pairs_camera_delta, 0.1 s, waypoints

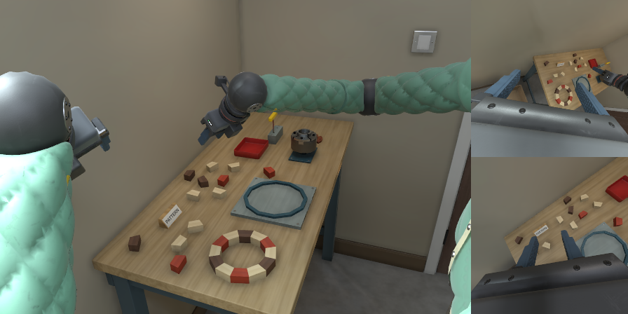R -65 -54 989, -44 43 79, 73 -34 59, 46. L -254 13 571, -21 26 94, 76 -57 32, 110. Base. Camera 1539, -5 -88 -47

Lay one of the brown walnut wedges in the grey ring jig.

R: position x=-73 y=+77 z=+13 rotation rx=-0.6 ry=+11.5 rz=+4.5 | L: position x=+0 y=+0 z=+0 rotation rx=+0.1 ry=+0.0 rz=+0.0 | base forward=+1 left=+1 turn_left=+0.0
